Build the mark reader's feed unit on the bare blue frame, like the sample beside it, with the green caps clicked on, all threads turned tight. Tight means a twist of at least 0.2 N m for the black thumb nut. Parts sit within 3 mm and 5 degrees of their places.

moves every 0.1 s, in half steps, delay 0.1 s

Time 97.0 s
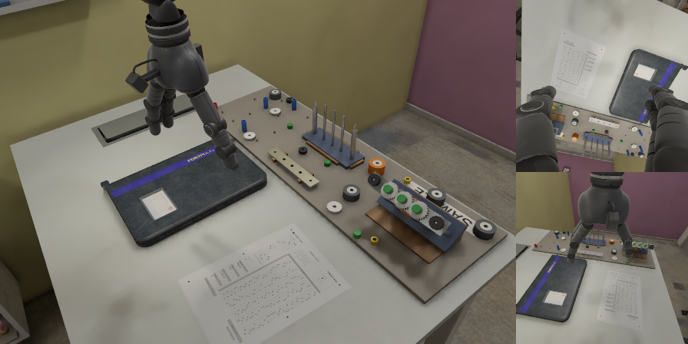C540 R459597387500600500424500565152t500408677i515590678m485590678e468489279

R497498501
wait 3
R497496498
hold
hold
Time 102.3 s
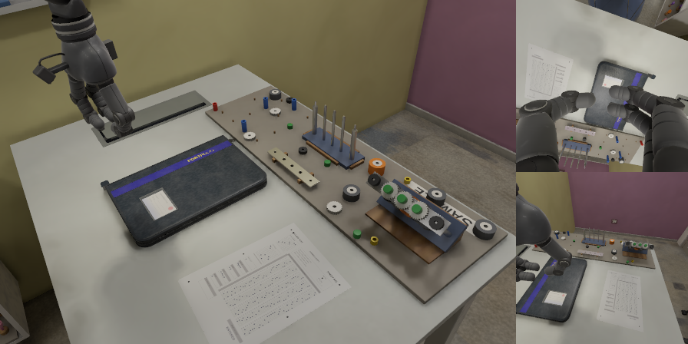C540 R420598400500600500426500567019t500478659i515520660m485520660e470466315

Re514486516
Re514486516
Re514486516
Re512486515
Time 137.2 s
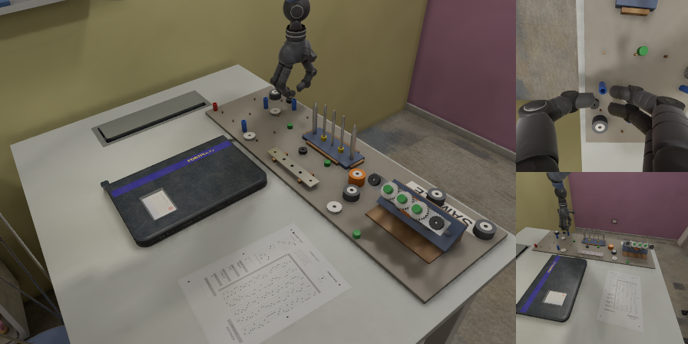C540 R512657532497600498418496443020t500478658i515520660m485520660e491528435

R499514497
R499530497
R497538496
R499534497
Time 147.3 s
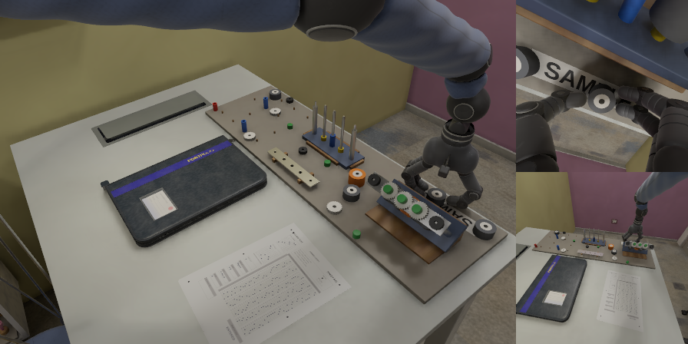C540 R590671420499600501417498556046t500465658i515533660m485533660e512529363

hold
Rt500503500i500496500m500496500
Ri500495500m500495500
Rt500503500i500495500m500495500
Rt500505500i500495500m500495500
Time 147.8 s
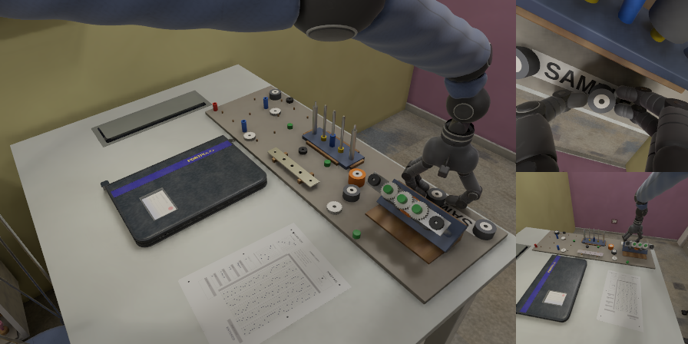C540 R590671420499600501417498556039t500468658i515529660m485529660e512529363

Rt500505500i500495500m500495500
Ri500495500m500495500
Rt500499500i500499500m500499500
Rt500501499i500498499m500499499
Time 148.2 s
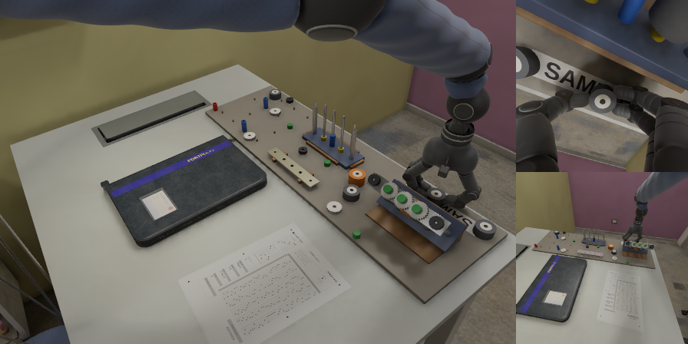C540 R590671420499600501417498556035t500469659i515526661m485526661e512529363

Rt500503498i500497498m500498498
Rt500504498m500497498
R496494498t500505499i500496499m500496499
R496480498t500505499
R493464501500498500500i500496499
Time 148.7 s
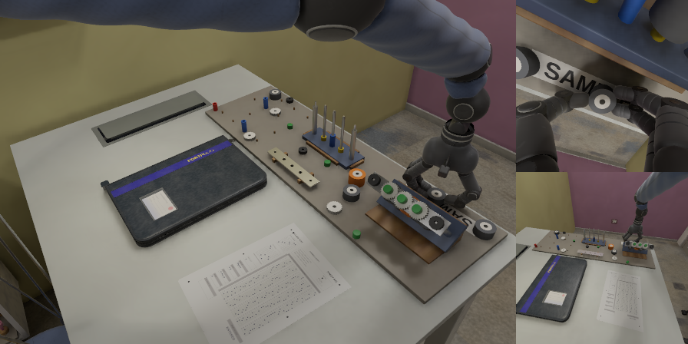C540 R590671420499600501417498556033t500470658i515526660m485526660e512529362

R476454518500486500500
R458448538500474500500
R446444550500466500500
R441444554499462502500
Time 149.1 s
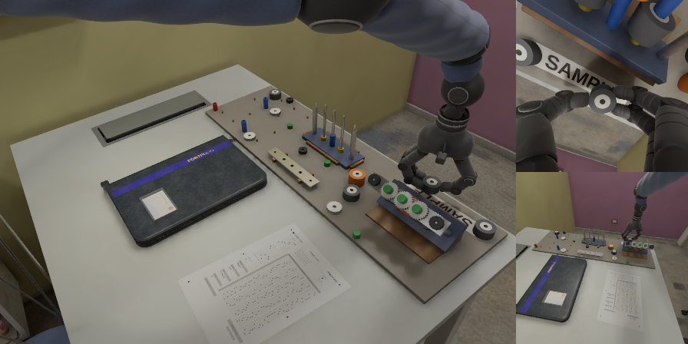C540 R584661426499600501410499544033t500471659i515526660m485526660e512524357

R441446556499460502500
R439446555499458502500
R437448554499458502500
R438448557499460502500
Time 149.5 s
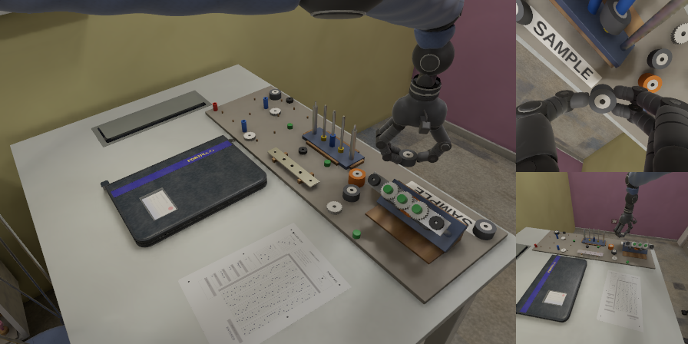C540 R571649438499600501401499513033t500471659i515526660m485526660e512520356

R437450559499460502500e503486532
R437452559499458502500e498484532
R436454561500456500500
R434460560500456500500
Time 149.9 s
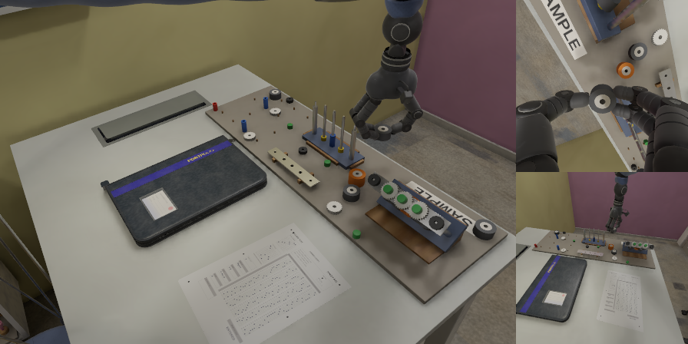C540 R558639451499600500402499481033t500471659i515526660m485526660e512517360

R431476563499456502500
R434494562499456502500
R447504548499464502500
R463508531500476500500
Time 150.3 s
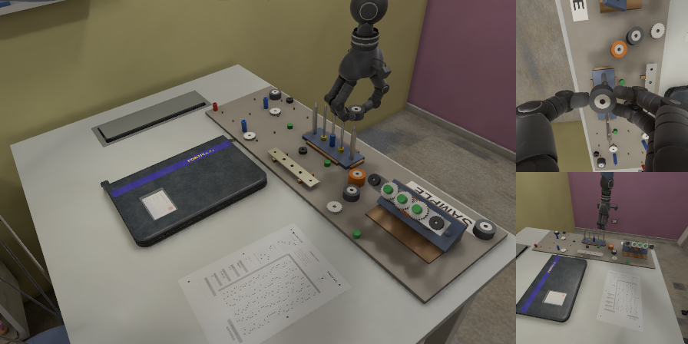C540 R544636465499600499414499449033t500471659i515526660m485526660e512516369

R481504513
R492498503502498501500
hold
hold
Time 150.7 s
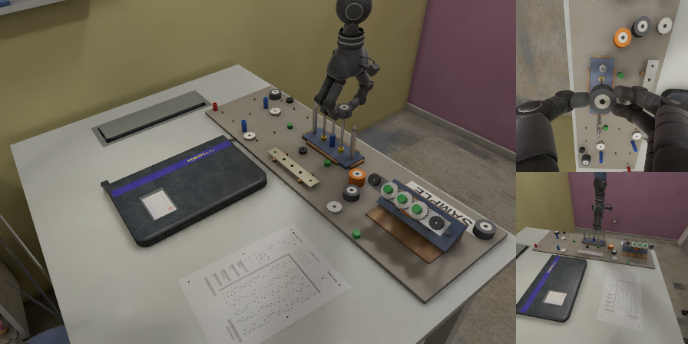C540 R540637468499600499418499443033t500471659i515526660m485526660e512516370

R498498499
R498502499
R498504499
R496504498
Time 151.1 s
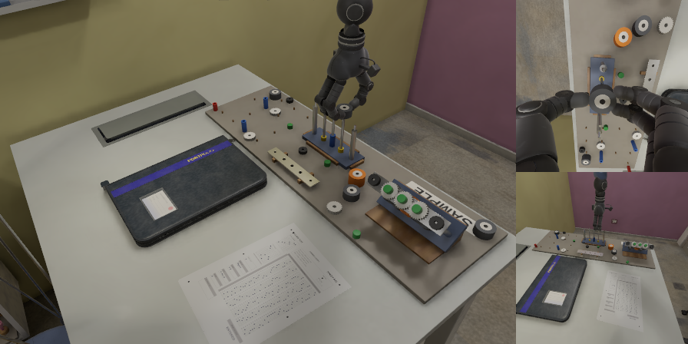C540 R541638468499600499418499443033t500471659i515526660m485526660e512517370

R496504498
R496506498
R496516498
R498526499
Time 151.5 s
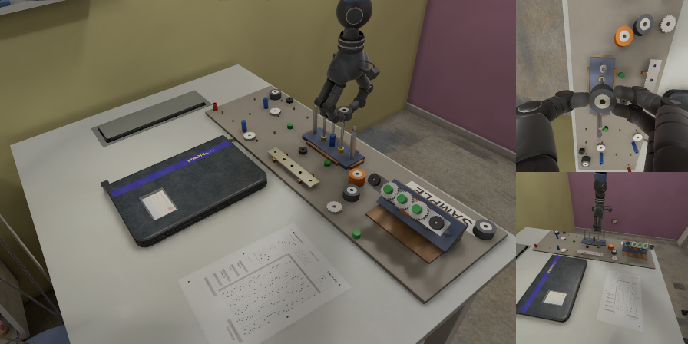C540 R540640468499600499418499443033t500471659i515526660m485526660e512518371

R498538499e500510524
R499548497e499512526
R498552499
R496552498
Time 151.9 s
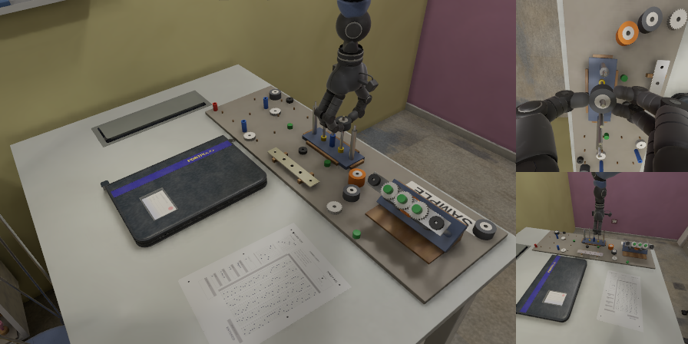C540 R541651468498600499418498443033t500471659i515526660m485526660e512520375

R497550496
R499548497
R496536498
R496520498
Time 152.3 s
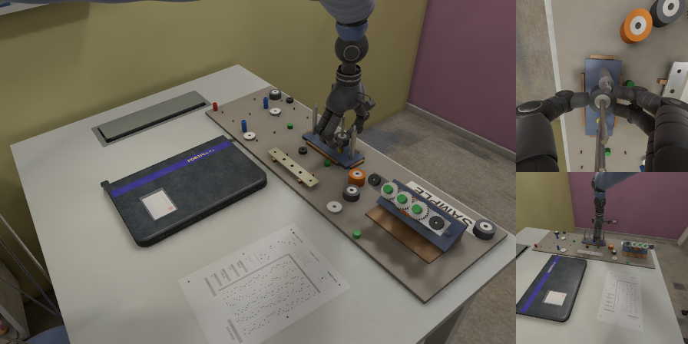C540 R541663468498600499418498443033t500471659i515526660m485526660e511524378

R498506499
R498498499
hold
hold
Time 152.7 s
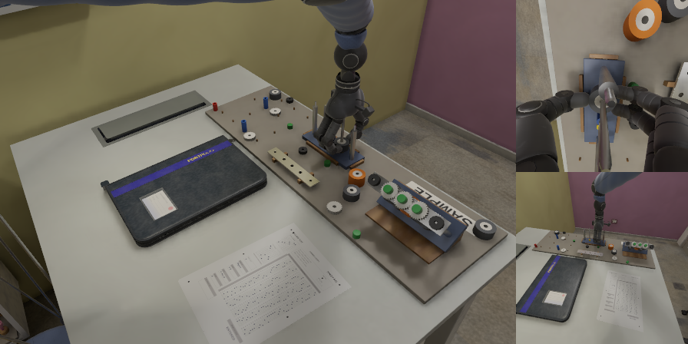C540 R540665468499600499418499443033t500471659i515526660m485526660e511525379

Rt500502499i500498499m500498499
R496490498t500501500i500499500m500499500
R496472498t500498500i500502500m500502500
R497452501t500497500i500503500m500503500
R490438517t500496500i500504500m500504500
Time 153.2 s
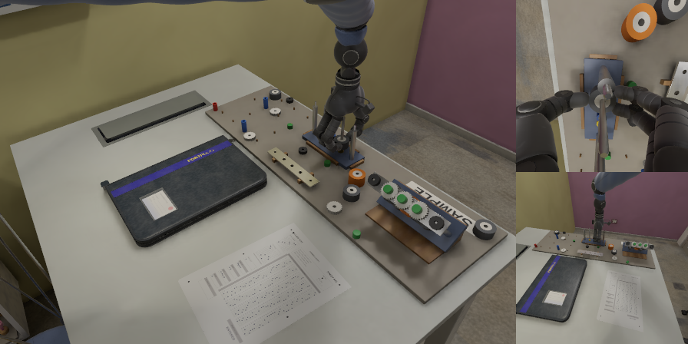C540 R541660468499600500418499443036t500469659i515528661m485527660e511523376

R477430536500502500500t500495500i500507500m500506500e500480524
R470420550t500497500e497474534
R468416558498504499500i500504500
R461432570497506501500
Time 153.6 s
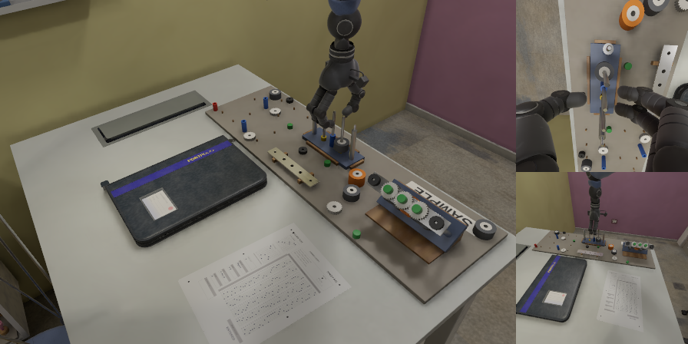C540 R535643479499600500417499445046t500465659i515534661m485533661e511517380

R454456580499506502500i500500499
R450476589500506500500
R448492593500506500500
R450512593500506500500
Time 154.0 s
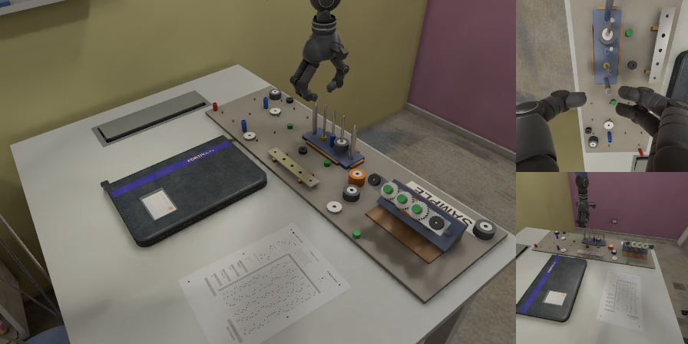C540 R525638498498600500414498449047t500465659i515534660m485533661e508517397

R450526589500506500500e469516600
R450534587500506500500
R450534589501506498500
R450536587503506499500
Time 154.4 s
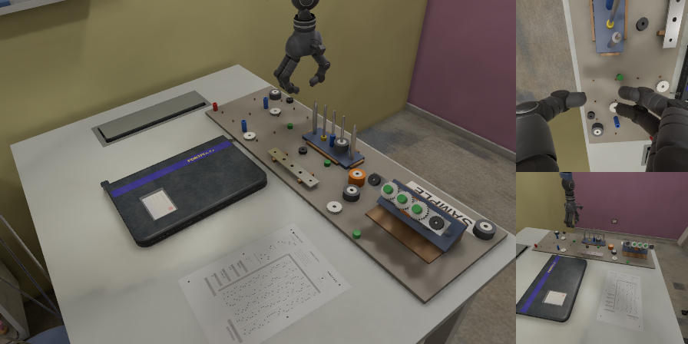C540 R514645518498600499412498453047t500465659i515534660m485533661e500521419

R451538585503504499500
R451538585503504499500
R451540585501506498500
R453540586501506498500
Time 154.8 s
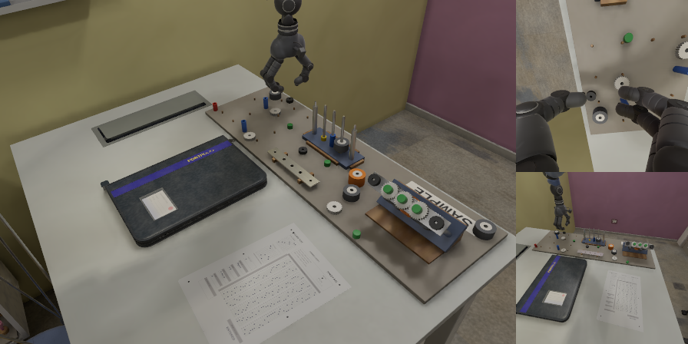C540 R504655538498600499410498457047t500465659i515534660m485533661e489528439

R453540582503506499500
R463530564503504499500
R474520541501502498500
R487508518
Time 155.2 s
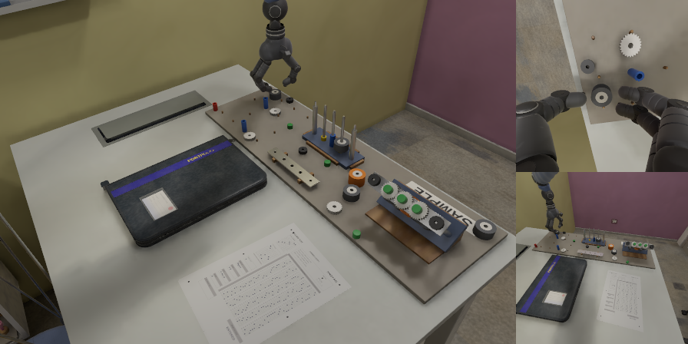C540 R496663553498600499408498460047t500465659i515534660m485533661e476535454

R495500502
hold
hold
R498508499
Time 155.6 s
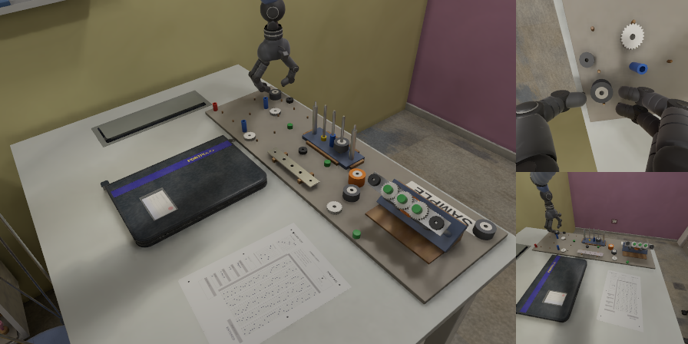C540 R496663554498600499408498460047t500465659i515534660m485533661e475536455

R498518499502502501500
R496524498
R497522496501500498500
R497516496
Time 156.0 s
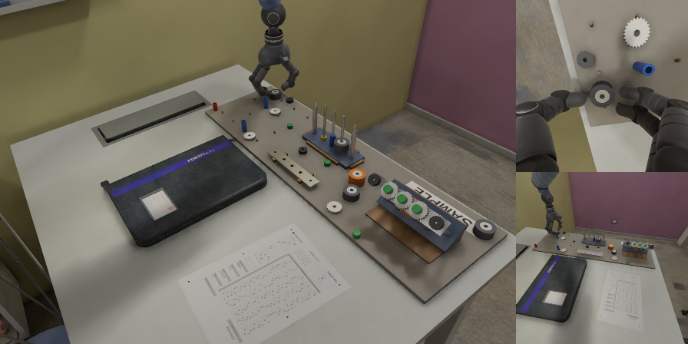C540 R496669554498600500408498460047t500465659i515534660m485533661e474539456

R499510497
R499504497
R497500496
hold
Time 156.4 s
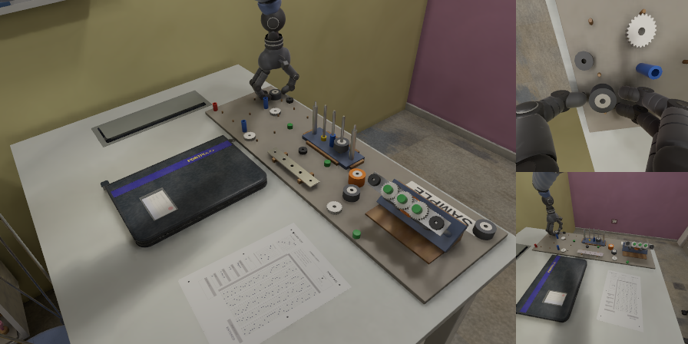C540 R496671554498600500408499460047t500465659i515534660m485533661e473540456

hold
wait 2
Rt500504500i500495500m500495500
hold
Ri500495500m500494500
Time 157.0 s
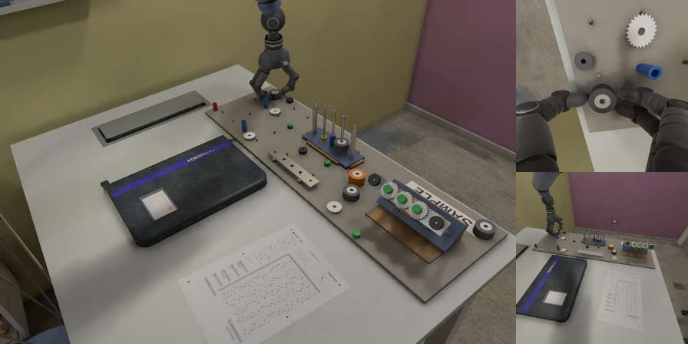C540 R496671554498600500408499460041t500467659i515531660m485530660e473540456

Rt500505500i500495500m500495500
Rt500505500i500495500m500495500
Ri500495500m500495500
Rt500499499i500499500m500499499
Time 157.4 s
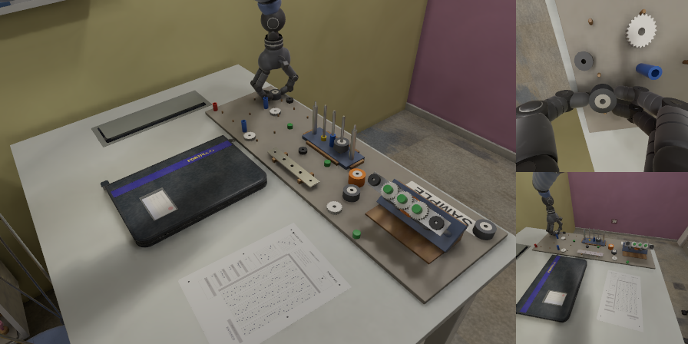C540 R496671554498600500408499460033t500471659i515526660m485526661e473540456

Rt500501498i500499499m500498498
Rt500503498i500498499m500497498
hold
R496482498t500505499i500497499m500496499
R496460498i500496499e498482508
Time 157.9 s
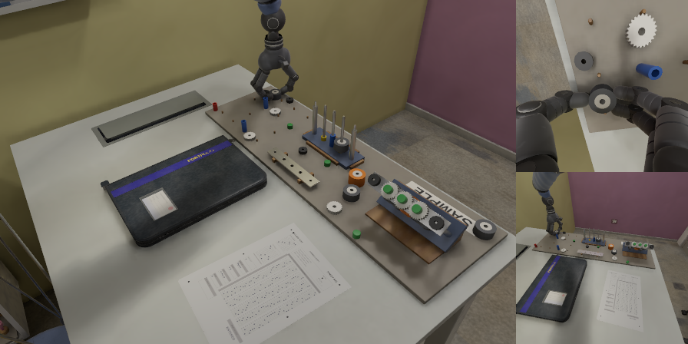C540 R496671554498600500408499460033t500470658i515526660m485526660e474540456

R506448483e516470494
R516448457500496500500
R529450434499494502500
R536446422499494502500
